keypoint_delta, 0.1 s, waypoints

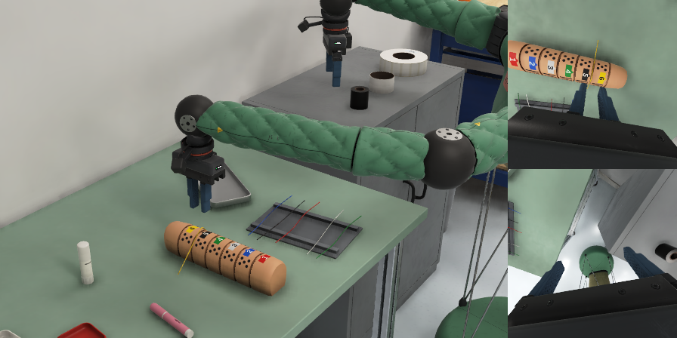R 212 672 1866, 0 100 0, -5 0 100, 110. L -124 786 1358, 0 100 -1, -80 0 60, 22. Camera 923, 0 46 89, 100 1 0

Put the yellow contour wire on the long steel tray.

R501501500 L499538495504501497498501503
